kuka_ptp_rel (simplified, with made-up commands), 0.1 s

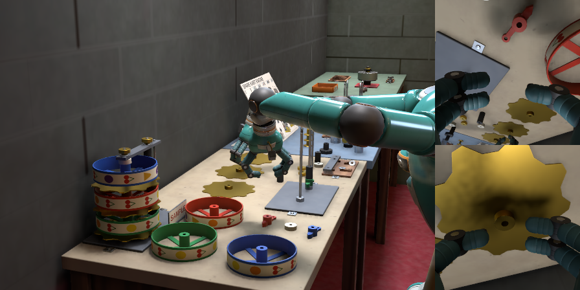R joints 103 36 -51 57 62 -86 -38, 722 -120 35, 29 3 -96, 22 97 9, 35, tips 0 -27 129, 12 25 130, -12 25 130. L joints 110 94 -74 102 -61 78 60, 506 291 130, 4 -35 -94, 89 43 -12, 35, tips 0 27 130, 12 -25 130, -12 -26 130. Torso joints 364. Base. Camera 82 1750 597, 35 -90 -24, -93 -36 -1

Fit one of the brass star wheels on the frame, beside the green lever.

R: PTP_REL {A1 0.00, A2 0.02, A3 0.00, A4 0.08, A5 -0.01, A6 -0.03, A7 0.05}
R: GRIP(35.6)
L: PTP_REL {A1 -2.58, A2 0.67, A3 -0.73, A4 0.51, A5 -0.45, A6 -2.41, A7 -1.95}
L: GRIP(35.0)
